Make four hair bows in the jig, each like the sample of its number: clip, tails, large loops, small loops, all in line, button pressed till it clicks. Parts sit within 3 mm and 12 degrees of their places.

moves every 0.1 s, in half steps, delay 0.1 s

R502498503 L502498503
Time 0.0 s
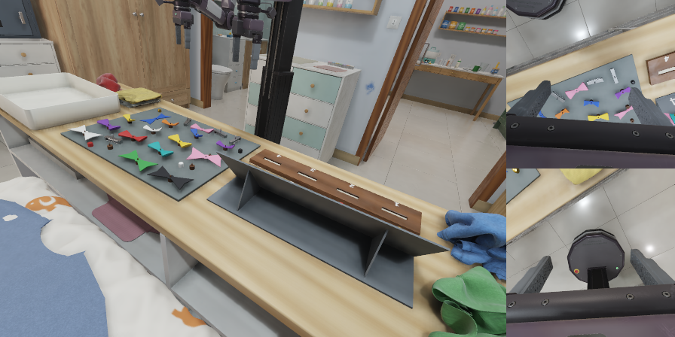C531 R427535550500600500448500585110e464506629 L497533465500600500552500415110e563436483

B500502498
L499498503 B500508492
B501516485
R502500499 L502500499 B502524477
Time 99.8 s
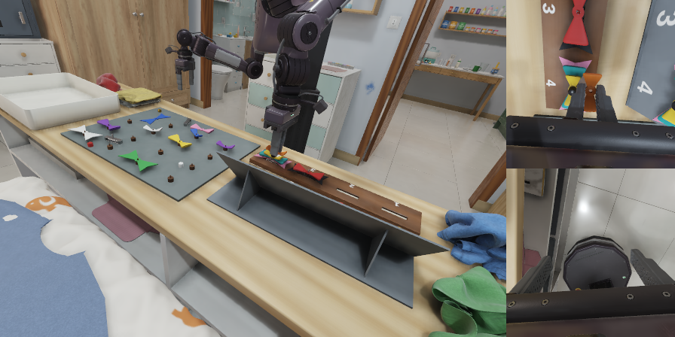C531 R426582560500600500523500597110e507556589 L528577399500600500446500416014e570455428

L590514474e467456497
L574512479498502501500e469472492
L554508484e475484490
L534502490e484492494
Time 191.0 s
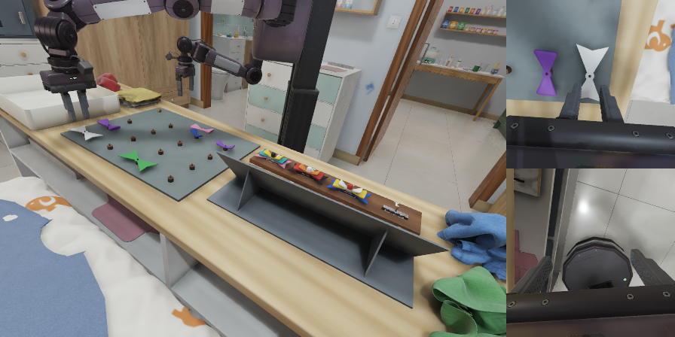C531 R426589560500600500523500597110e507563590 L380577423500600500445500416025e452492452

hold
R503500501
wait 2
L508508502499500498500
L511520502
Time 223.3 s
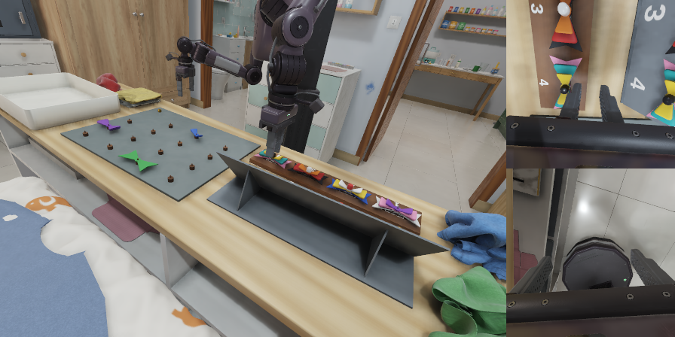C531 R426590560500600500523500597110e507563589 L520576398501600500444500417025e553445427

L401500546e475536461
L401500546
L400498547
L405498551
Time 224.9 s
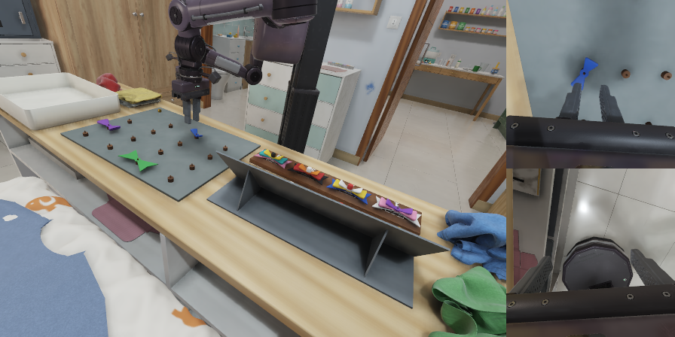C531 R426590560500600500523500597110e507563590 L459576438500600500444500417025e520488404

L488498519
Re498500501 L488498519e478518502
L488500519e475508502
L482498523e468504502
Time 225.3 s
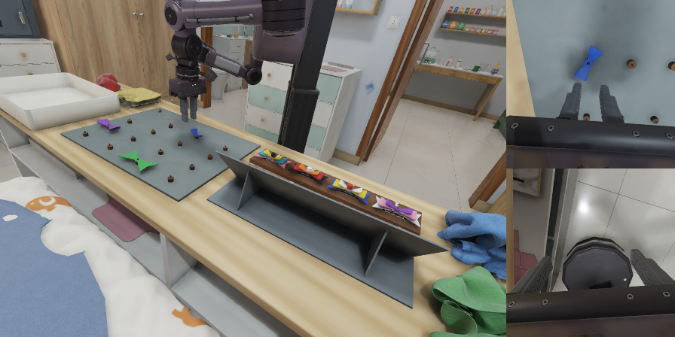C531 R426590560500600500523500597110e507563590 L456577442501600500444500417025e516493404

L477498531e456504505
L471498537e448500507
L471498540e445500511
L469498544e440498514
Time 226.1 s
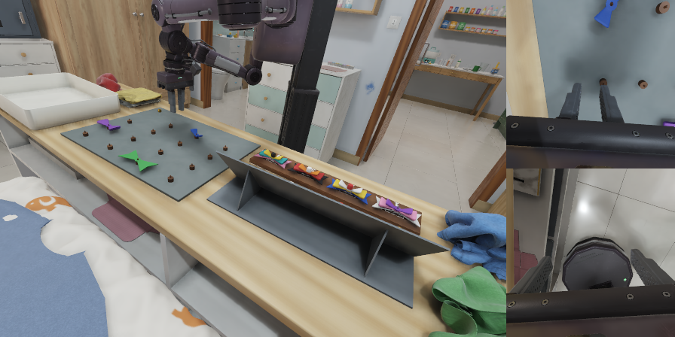C531 R426590560500600500523500597110e507564590 L440577461501600500444500417025e489493411

Re501496497 L433498588e403462571
L435500584e412460577
L440498576e426464578
L448498564e442470573
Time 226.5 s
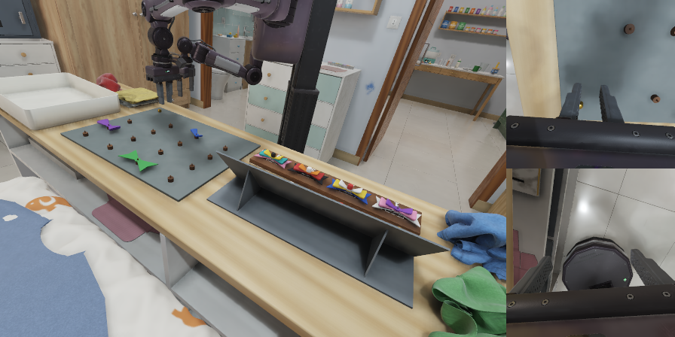C531 R426590560500600500523500597110e507563589 L425577480501600499444500417025e468486426

L464500544e462480552
L481498526
L495498510
L500498504
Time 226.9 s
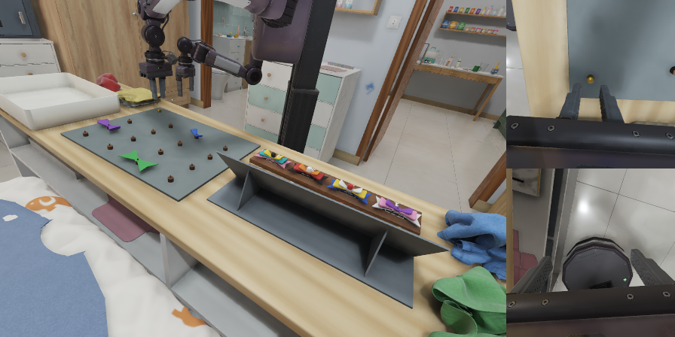C531 R426590560500600500523500597110e507563589 L416577490501600499444500417025e459481437

hold
hold
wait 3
L503498498
hold
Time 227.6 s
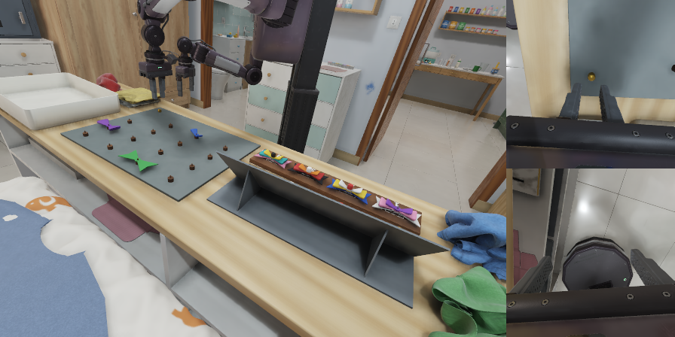C531 R426590560500600500523500597110e507563589 L416577490500600500444500417025e459481437

hold
L501500502
L501510502
L503522501
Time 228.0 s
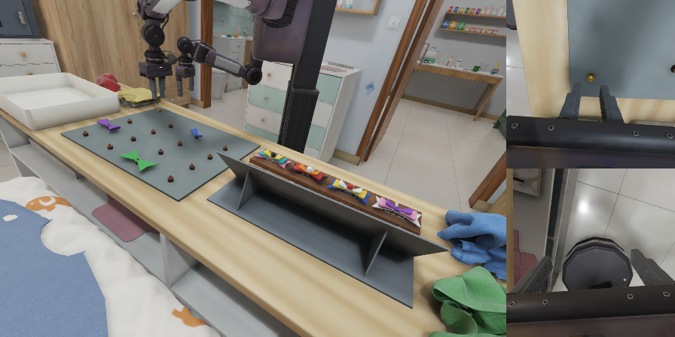C531 R426590560500600500523500597110e507563589 L416577490500600500444500417025e459481437

L502536499
L502546499
L503542501
L503532501
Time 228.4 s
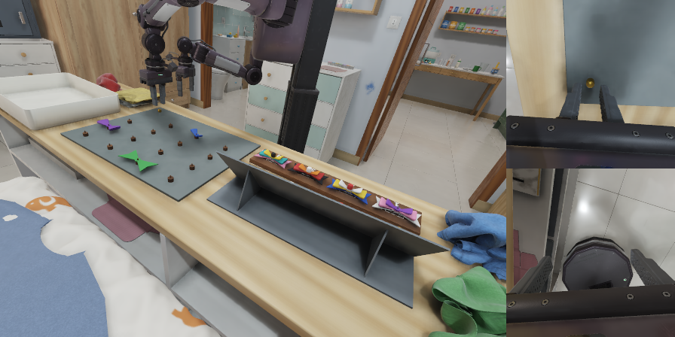C531 R426590560500600500523500597110e507563589 L416585490501600500444500417025e458485438

L503520501
L503512501
hold
L501500502
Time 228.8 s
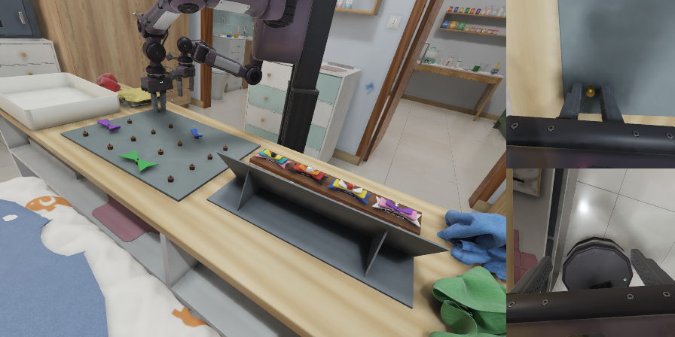C531 R426590560500600500523500597110e507563589 L416590490501600500444500417025e458488439

L501498502500498500482
hold
hold
hold
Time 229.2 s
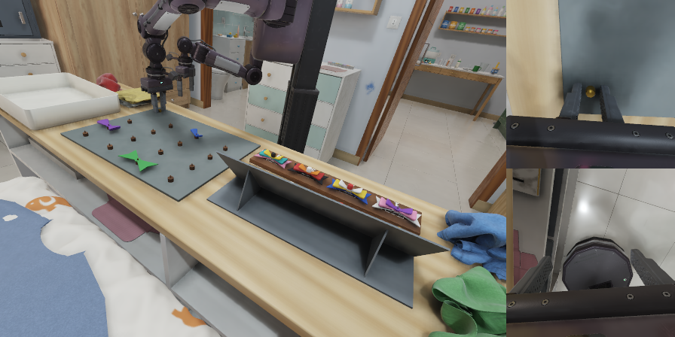C531 R426590560500600500523500597110e507563589 L416591490501600500445500417025e458488439

hold
hold
hold
hold
L503486501
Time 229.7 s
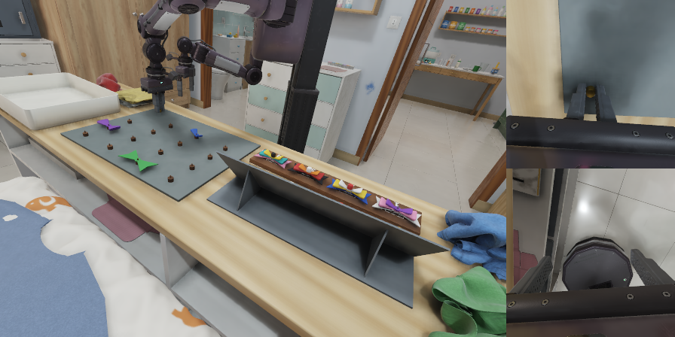C531 R426590560500600500523500597110e507563589 L416591490501600500445500417013e458488439

L503470501
L503442498e506468491
L511424491e514458484
L535444461
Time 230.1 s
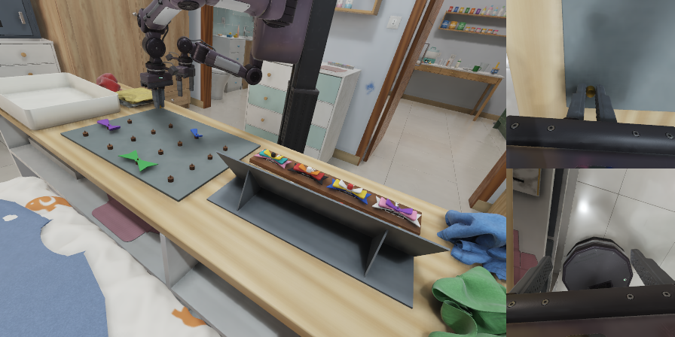C531 R426590560500600500523500597110e507563589 L416584489500600500445500417013e459485437

L560478431
L571494417
L572498416
L571498417
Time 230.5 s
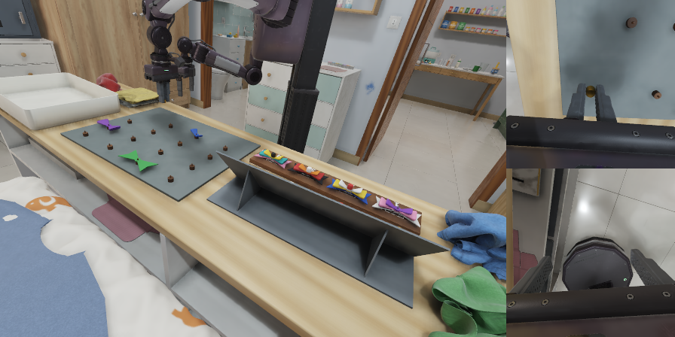C531 R426590560500600500523500597110e507563589 L427576477500600500445500417013e471481424

L569498418
L570498420e592506451
L571498417
L569498418
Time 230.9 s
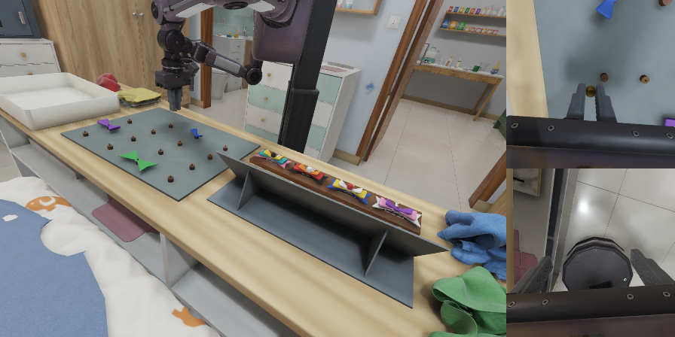C531 R426590560500600500523500597110e507563589 L442576458500600500445500417013e492483410

L571500417
L571498417
L570498420
L571498422
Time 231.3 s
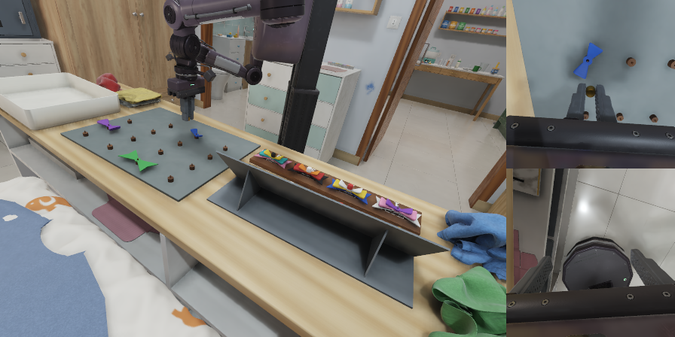C531 R426590560500600500523500597110e507563589 L457576440500600500445501417013e518489404

L574500422e605508512
L579498426e600486519
Re497500499 L584498430e595470527
L587498440e588456534
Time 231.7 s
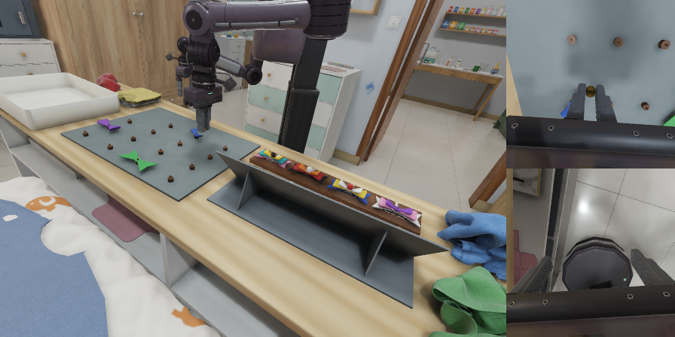C531 R426590560500600500523500597110e507563589 L473576422501600500445501417013e542492407

L593498445e580438539
L595496452e571428545
L597496455e564436549
L601498457
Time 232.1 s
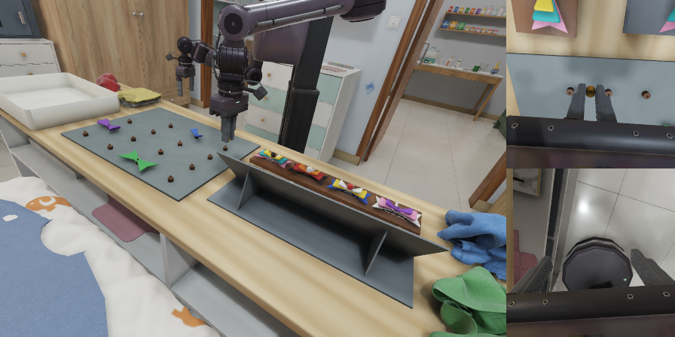C531 R426590560500600500523500597110e507564589 L491576411501600500445500417013e561479415

L602500459
L601498457
L599498458e544480550
L600498460e536486546
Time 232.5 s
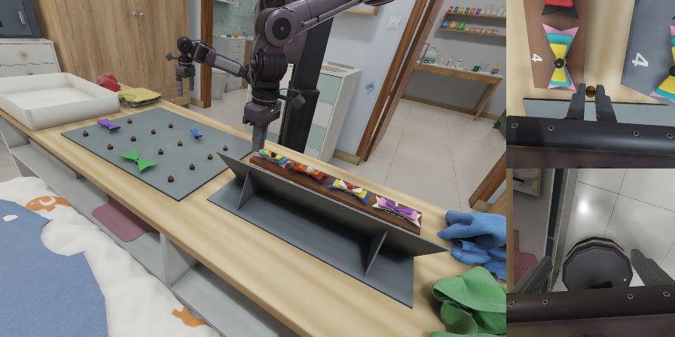C531 R426590560500600500523500597110e507563589 L515576400500600500445500417013e573470427

L601498457e517470534
L600498456e485430517
L598498457e464422504
L600498456e469446500
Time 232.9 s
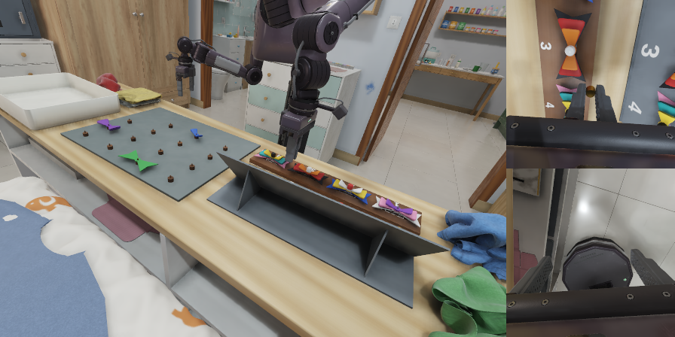C531 R426590560500600500523500597110e507563589 L537576390501600500445500417013e576462435

L599498454498502501500e480472498
L598496452e491494494
L598498452
L598498452
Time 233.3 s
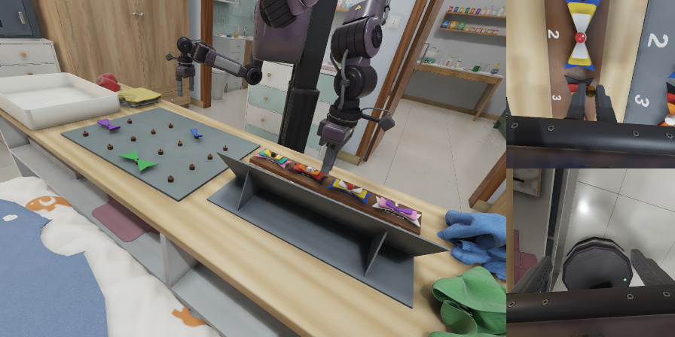C531 R426590560500600500523500597110e507563589 L558576379500600500444500417013e572454434

L596500453
L595504452
L593508453
L585512458
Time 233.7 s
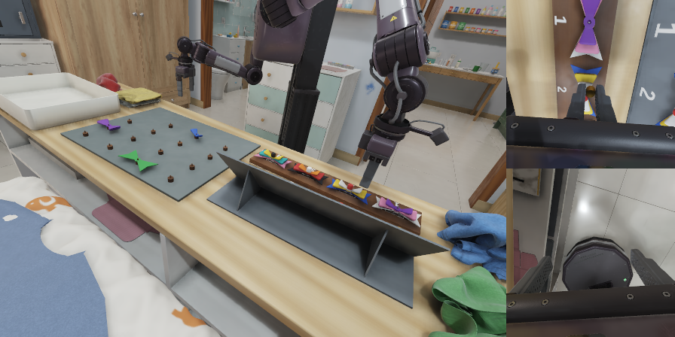C531 R426590560500600500523500597110e507563589 L580576369500600500444500417013e571459430

L570516465
L550510475
L531502485
L514500496
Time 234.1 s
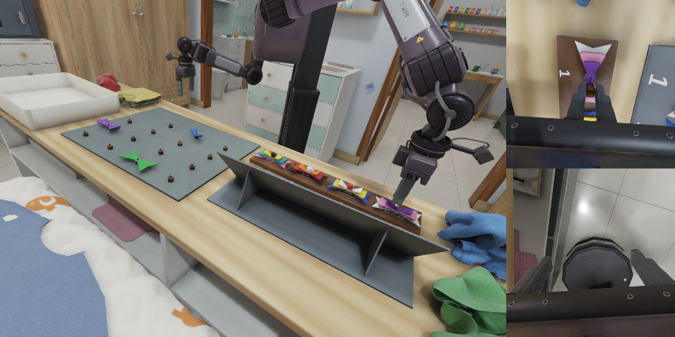C531 R426590560500600500523500597110e507563589 L595579360500600500444500417013e569469424

hold
L501498502
hold
L501500502
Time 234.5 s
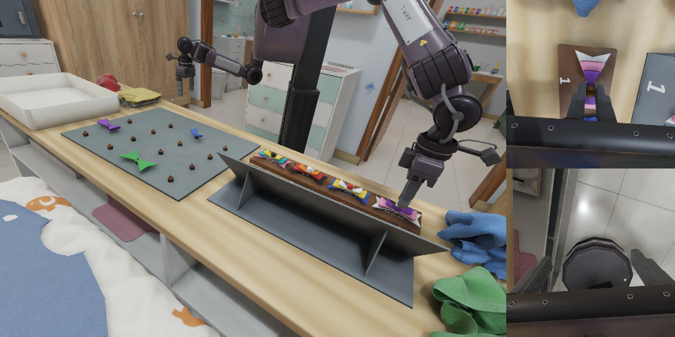C531 R426590560500600500523500597110e507563589 L597579359500600500444500417013e569470423

L499506503
L499512503
L499514503
L501510502
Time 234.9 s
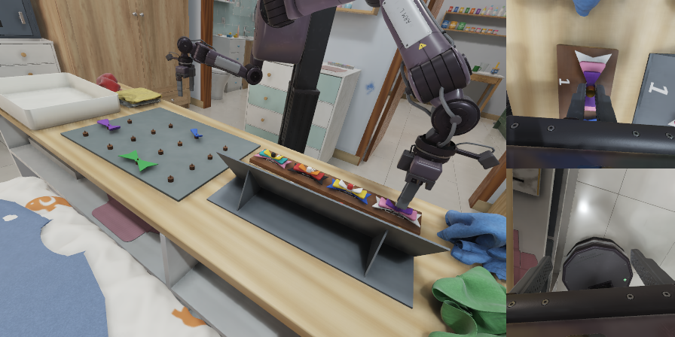C531 R426590560500600500523500597110e507563589 L597581360500600500444500417013e569471423

L501504502
hold
hold
L503506501
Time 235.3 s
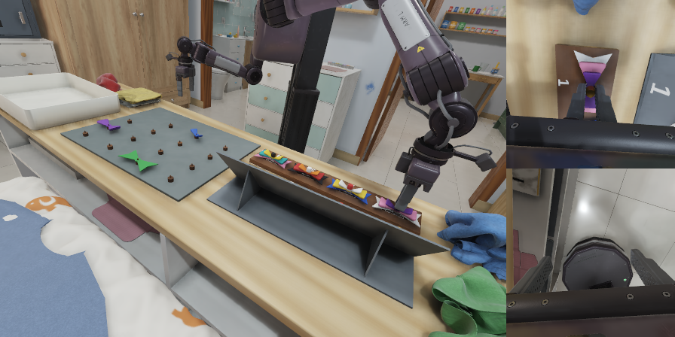C531 R426590560500600500523500597110e507563589 L597582360500600500444500417013e569472423

L501508502
L503508501
L503512501
hold
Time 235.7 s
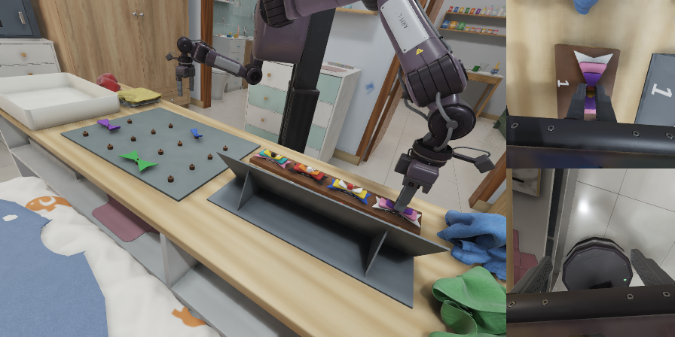C531 R426590560500600500523500597110e507563589 L596583360500600500444500417013e569473423

hold
L503506501
L503500501
L503496501
L503492501
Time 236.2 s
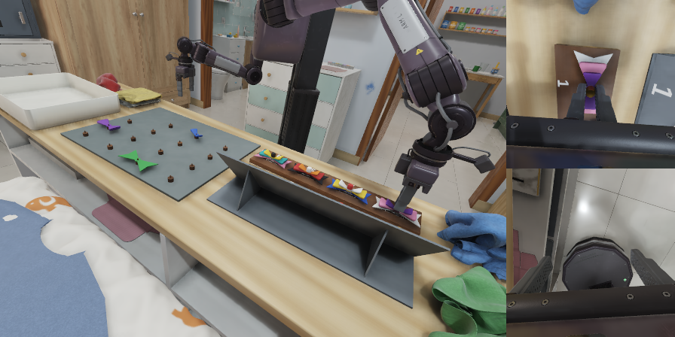C531 R426590560500600500523500597110e507563589 L596583360500600500444500417013e569473422

hold
hold
hold
hold
